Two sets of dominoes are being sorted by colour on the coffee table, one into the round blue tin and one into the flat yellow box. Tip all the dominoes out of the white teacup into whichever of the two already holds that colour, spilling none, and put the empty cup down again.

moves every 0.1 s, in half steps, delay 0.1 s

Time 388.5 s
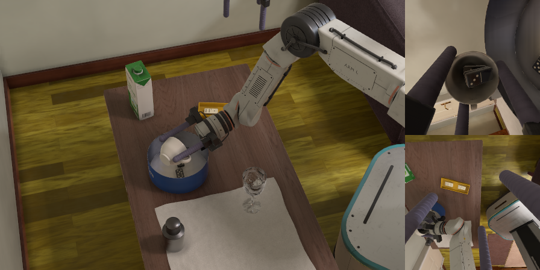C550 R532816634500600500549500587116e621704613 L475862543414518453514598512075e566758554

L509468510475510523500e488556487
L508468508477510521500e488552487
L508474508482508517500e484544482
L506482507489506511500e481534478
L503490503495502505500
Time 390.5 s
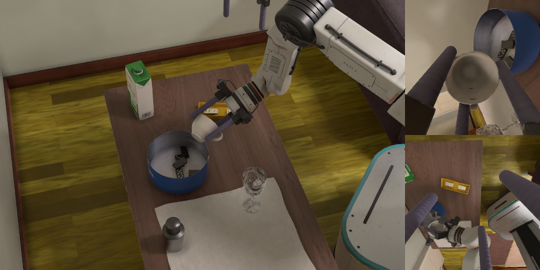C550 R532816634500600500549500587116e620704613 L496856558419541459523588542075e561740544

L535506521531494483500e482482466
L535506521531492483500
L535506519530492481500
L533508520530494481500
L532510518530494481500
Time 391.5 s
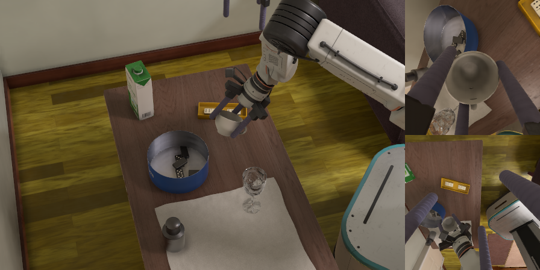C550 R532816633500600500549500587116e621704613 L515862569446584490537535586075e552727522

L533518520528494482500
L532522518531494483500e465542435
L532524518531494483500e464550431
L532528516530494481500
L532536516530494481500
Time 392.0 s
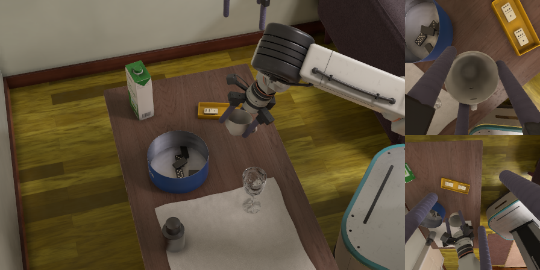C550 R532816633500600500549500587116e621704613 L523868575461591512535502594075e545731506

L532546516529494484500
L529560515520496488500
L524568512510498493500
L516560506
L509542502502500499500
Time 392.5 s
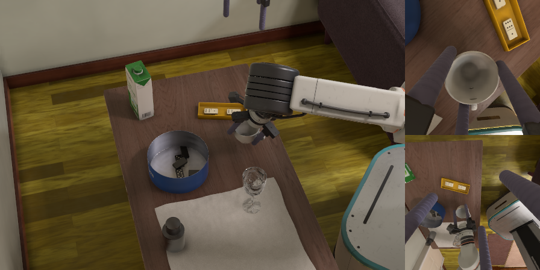C550 R532816634500600500549500587116e621704613 L529883579471592528530481593075e539748497

L506526500
L504514499
L504506499
hold
hold
L504504499500500500540
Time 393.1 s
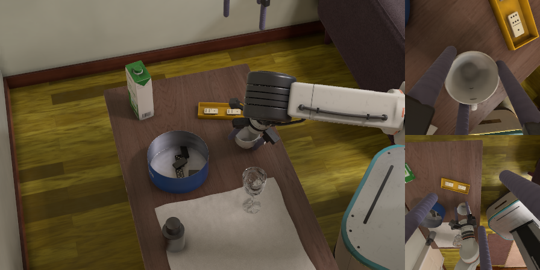C550 R532816633500600500549500587116e621704613 L530887579471591529530480593075e539754497

hold
hold
hold
hold
hold
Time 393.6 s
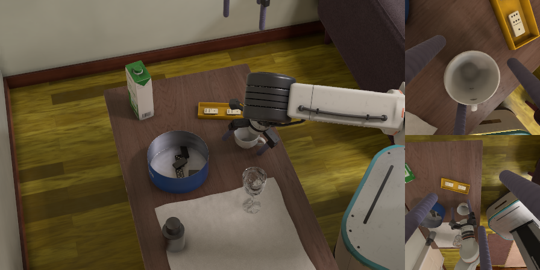C550 R532816634500600500549500587116e621704613 L530888579472591529530479593116e539755497

L505492496
L510476491
L515452487
L520428482
L521416480
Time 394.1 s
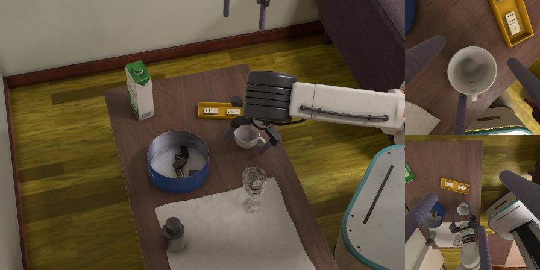C550 R532816633500600500549500587116e621704613 L531882578472591530530479593116e539750494

L522410481
L518420484
L516436489
L510460493
L506484498
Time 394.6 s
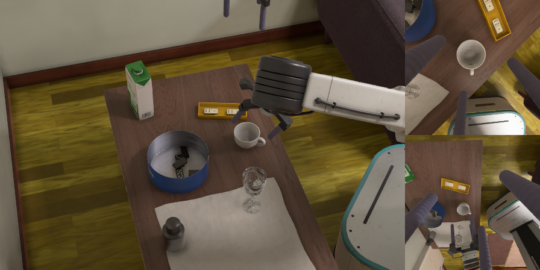C550 R532816633500600500549500587116e621704613 L536861573471591530530479593116e543732485

hold
hold
hold
hold
hold
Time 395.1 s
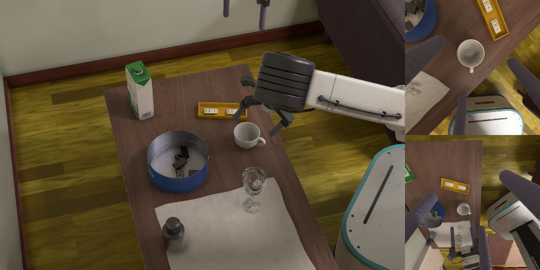C550 R532816633500600500549500587116e621704613 L536857572472591529530479593116e544730485

hold
hold
hold
hold
hold
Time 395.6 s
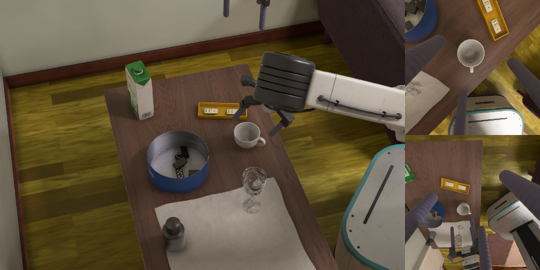C550 R532816633500600500549500587116e621704613 L536857572472591529530479593116e544730485

done
